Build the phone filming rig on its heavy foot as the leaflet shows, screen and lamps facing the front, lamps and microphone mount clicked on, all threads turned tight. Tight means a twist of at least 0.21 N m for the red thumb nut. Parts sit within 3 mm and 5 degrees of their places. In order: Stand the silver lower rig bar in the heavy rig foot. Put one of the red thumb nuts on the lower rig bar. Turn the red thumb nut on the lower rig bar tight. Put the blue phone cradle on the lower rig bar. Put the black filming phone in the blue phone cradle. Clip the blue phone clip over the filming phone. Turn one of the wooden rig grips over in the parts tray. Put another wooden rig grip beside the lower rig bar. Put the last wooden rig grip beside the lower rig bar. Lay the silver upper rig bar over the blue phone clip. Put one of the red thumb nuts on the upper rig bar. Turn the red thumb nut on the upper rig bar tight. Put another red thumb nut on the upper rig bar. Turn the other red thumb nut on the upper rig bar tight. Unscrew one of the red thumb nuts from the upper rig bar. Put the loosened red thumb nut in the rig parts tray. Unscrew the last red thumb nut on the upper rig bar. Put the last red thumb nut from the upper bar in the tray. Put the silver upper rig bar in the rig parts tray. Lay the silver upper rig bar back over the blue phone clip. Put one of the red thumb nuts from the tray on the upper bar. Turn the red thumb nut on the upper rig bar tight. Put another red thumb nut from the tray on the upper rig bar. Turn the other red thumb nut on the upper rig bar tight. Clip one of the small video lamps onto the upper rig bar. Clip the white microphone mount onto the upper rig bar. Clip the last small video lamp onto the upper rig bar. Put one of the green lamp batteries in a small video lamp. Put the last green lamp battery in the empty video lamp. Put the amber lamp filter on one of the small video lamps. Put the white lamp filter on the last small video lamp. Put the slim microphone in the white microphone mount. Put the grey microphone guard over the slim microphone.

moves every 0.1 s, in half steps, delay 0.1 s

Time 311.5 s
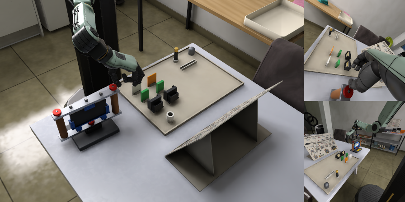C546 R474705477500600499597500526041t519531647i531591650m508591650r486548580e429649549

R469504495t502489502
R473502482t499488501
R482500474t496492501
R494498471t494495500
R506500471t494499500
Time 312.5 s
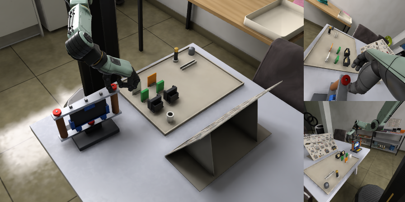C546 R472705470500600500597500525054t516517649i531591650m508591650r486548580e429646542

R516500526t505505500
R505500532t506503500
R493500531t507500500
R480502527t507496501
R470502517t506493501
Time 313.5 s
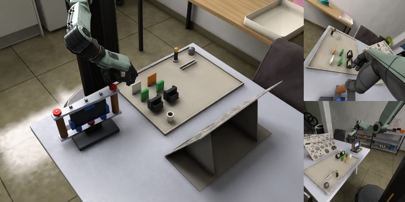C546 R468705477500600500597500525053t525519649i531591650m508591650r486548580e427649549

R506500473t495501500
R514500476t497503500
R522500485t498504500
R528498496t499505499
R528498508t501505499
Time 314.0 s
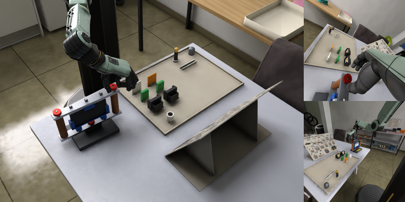C546 R470705470500600500597500525054t517517649i531591650m508591650r486548580e428646542

R523500517
R514502526t504503500
R505502532t505502500
R490500530t506499501
R480500527t506496501
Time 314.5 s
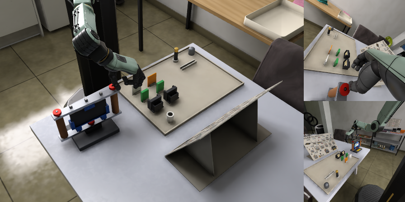C546 R476705474500600500597500526046t516526648i531591650m508591650r486548580e430648546

R472502516t505492502
R466504505t502490501
R466504491t499488501
R473502482t496490501
R484500474t495494501
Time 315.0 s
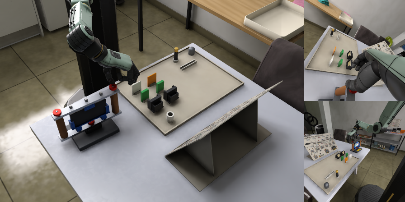C546 R469705478500600500597500525050t525522649i531591650m508591650r486548580e427650550

R492500471t494498500
R483500478t496501500
R472500488t498504499
R477498495t500505499
hold
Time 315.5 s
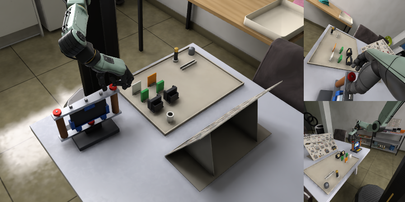C546 R464705472500600500597500525054t519517649i531591650m508591650r486548580e426648545

hold
hold
hold
hold
R498500500t500503500i500496500m500496500
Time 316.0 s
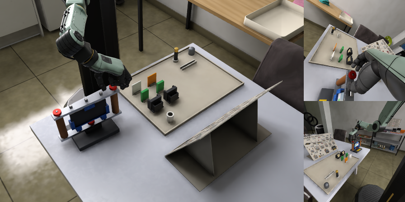C546 R463705472500600500597500525051t519521648i531591650m508591650r486548580e425648545

R498502500t500504500i500495500m500495500
R500502500502500500500i500495500m500495500
Rt500504500i500495500m500495500
Rm500497500
Rt500503500
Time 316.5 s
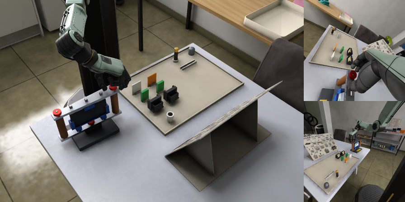C546 R463705472500600501597500525040t519525648i531585650m508584650r486548580e425647544

Rt500503500i500497500m500498500
Rt500504500i500495500m500495500
Rt500504500i500495500m500495500
Rt500504500i500495500m500495500
Rt500504500i500495500m500495500
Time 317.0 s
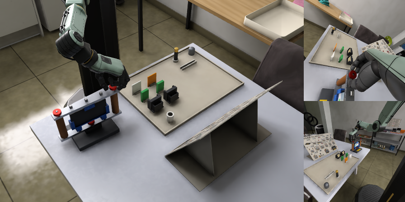C546 R463705472500600501597500525029t519531648i531579650m508579650r486548580e425647544

Rt500504500i500495500m500495500
Rt500504500i499500500m500495500
Rt500501499i499498499m500499499
Rt500506499i499496499m500498499r500501498
Rt501508498i499494499m500497498r500500496
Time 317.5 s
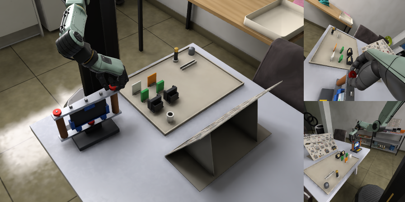C546 R463705472500600501597500525022t520533649i531576650m508574650r486548580e425647545

Ri499495499
Ri499494498m500496498r500500497
Rr500500497
Rr500500497
Rt500508498r500501497
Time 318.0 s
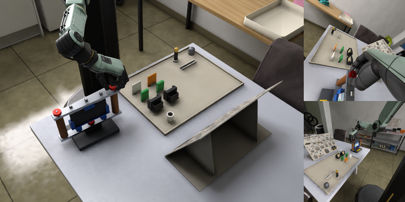C546 R463705472500600501597500525021t520534648i531574650m508574649r486548574e425647545

R500498500r500501497
R500490500
R498482500t501509498r500501497
R500480500
R500482500
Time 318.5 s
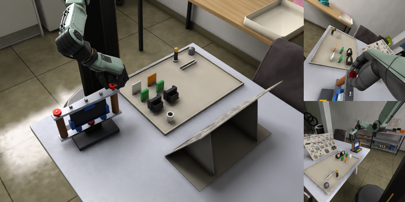C546 R463703472500600501597500525021t519534648i531574650m508573649r486550570e425647545

R500488500r500502499
hold
hold
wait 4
R502500500
hold
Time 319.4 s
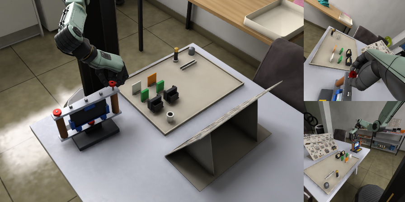C546 R463701472500600501597500525021t519534648i531574650m508573649r486552568e425647544

hold
hold
R502492516500498500500
R505488534500494500500
R511504557500490500500
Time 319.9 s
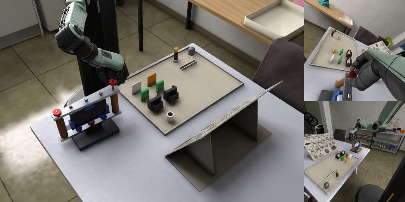C546 R464700475500600501596500526021t519534648i531574650m508573649r486552568e425648545

R514524577500486500500
R517542586500484500500t501511498m499496499
R517552586502484500500
R515560585502486500500i499494499m500495499
R514564581502486500500t501511497
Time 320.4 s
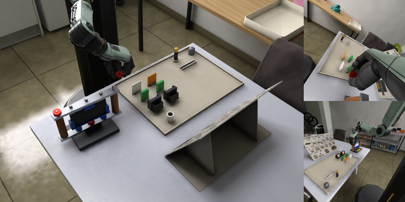C546 R468709496500600501592500539020t519535649i531574650m508573650r486552568e426654561

R514570579502486500500
R513574573500486500500t501509498m500496498
R512580565500488500500t501510498m499495498
R510584555500490498500i499493498
R508582539500494498500t501511497m500495498
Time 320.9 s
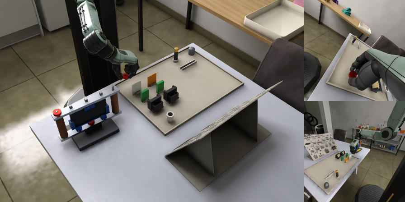C546 R471730516499600501586500550020t519535649i531574651m508573650r486552568e424657576

R504570524500496500500
R502550512
R501532504
R500516500
Rt500509498i499494498m500496499
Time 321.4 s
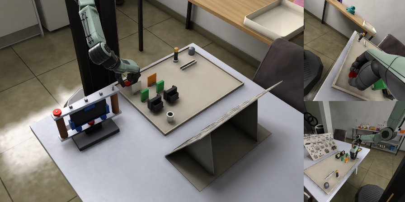C546 R472745521499600501585500553020t519535648i531574651m508573650r486552568e425657576

Rt500508498i499495498m500497499r500500499
hold
R500500500
R500504500502500498500
R498508498
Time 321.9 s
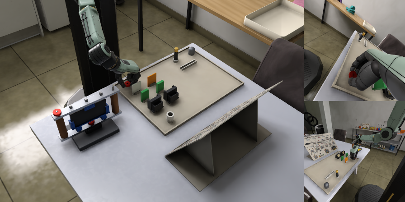C546 R472746521500600501585500553021t519534648i531574650m508574650r486552567e425657576

R498510498
R500510500
R500506500
R500502500
hold
hold
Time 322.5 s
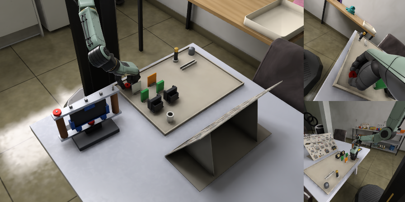C546 R472748521500600502585499553021t519534648i531574650m508574650r486552567e425657574

Rt501504499i500498499m500498499
Rt499500500i500499500m500499500
Rt500499500i500501500m500501500
Rt500499500
Rt500499500i500501500m500501500
Rt500499500i500501500m500502500
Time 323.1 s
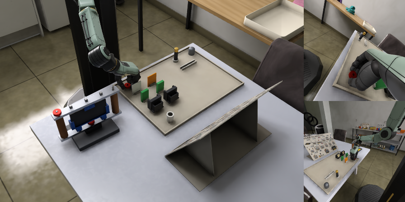C546 R472748521500600502585499553023t519533648i531576650m508575650r486552567e425657574

Rt500495500i500505500m500506500r500500501
Rt500491500i499509500m500512499r500498506
Rt501490500m500509500
Rt501492500i500504500m500504500r500499506
Rr500499506
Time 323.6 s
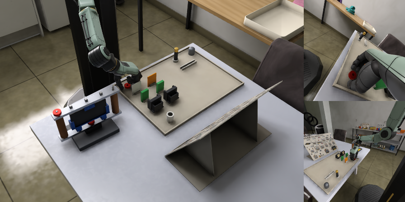C546 R472748521500600502585499553042t519524648i530585650m508586650r486550572e425657574

Rm500499500r500499506
R500488500r500499504
R500468500t500500501
R495446495500506500500t500504501
R490426487502514500500t500506500
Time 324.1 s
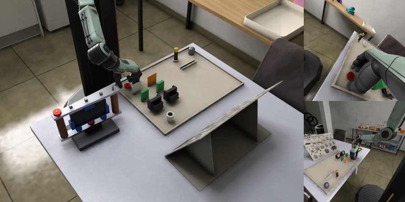C546 R472743521500600502585499552045t520521649i531585650m508585650r487549579e425657576

R485420478502522500500
R479426471500530502500
R476438465500536502500
R474448463500538500500t500501500
R474458463500538500500
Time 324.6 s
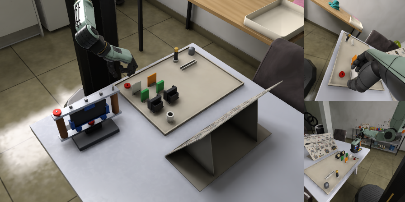C546 R467723513501600502596499528039t520527649i531585650m508585650r487549579e422658582

R474464463500536500500
R476468463500536500500
R476470465500536502500
R475474465500538502500
R475476465498538500500
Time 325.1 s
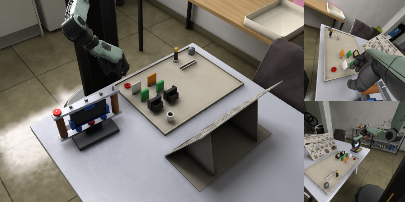C546 R460714503501600502600499493039t520527649i531585650m508585650r487549579e421658585

R475478465498536500500
R476478465500536500500
R476480463500536500500
R476482463498536502500
R475484465498536502500
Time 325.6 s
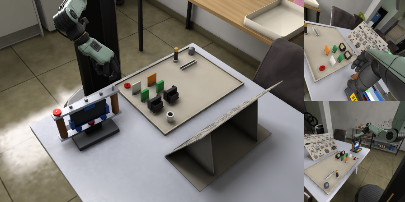C546 R453708493502600501591499458039t520527649i531585650m508585650r487549579e420658586

R475484465498536500500
R476484465498536500500
R476486465500536502500
R476486465500536502500
R476488463498536500500
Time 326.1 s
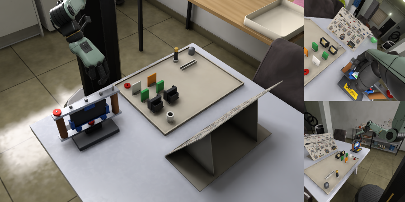C546 R446704483502600501571499429039t520527649i531585650m508585650r487549579e420658586

R474488463498538500500
R475488465498538502500
R476490465498536502500
R476490465500536502500
R476492465500536502500
